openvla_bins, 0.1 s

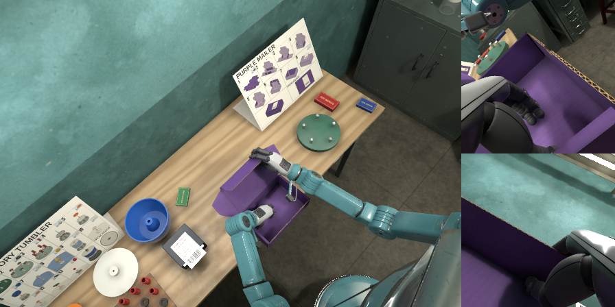R 87 19 1198, -80 -15 58, -38 -63 -68, 0, tips 20 47 119, 21 61 125, 4 59 124. L 133 262 1261, 12 45 88, -69 68 -25, 43, tips 16 -18 124, 21 -76 125, 3 -77 125. Base. Camera 2067, -11 -45 -89

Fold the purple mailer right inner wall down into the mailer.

131 129 121 119 137 125 0 128 128 128 128 128 128 128 128 128 128 128 128 128 128 128 117 128 128 128 128 128 128 128 128 128 128 128 128
